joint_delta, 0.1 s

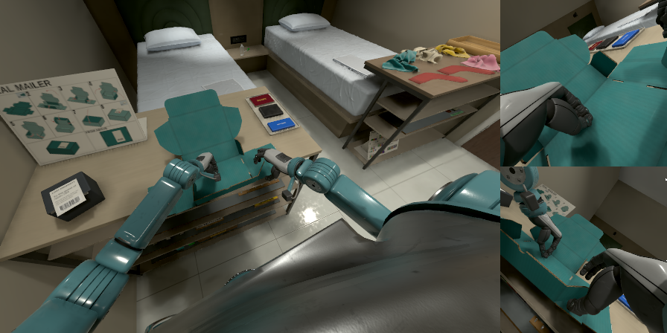R joints -13 32 -4 134 17 -47 23, 418 -229 84, 36 20 -91, 92 10 39, 54, tips 15 13 124, 21 81 125, 4 82 125. L joints 44 2 -55 76 17 -53 37, 535 -81 17, 3 -24 -97, -92 38 -12, 0, tips 14 -43 123, 20 -49 125, 5 -48 122. Torso joints 315. Base. Head -27 53. Camera 128 -32 563, 54 -27 -80, -45 -89 0

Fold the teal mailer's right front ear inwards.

R502654526472668548458502t500498500i500501500m500500500 L494495496471503520496500t505472486i499519490m500507497 T499 B500500500
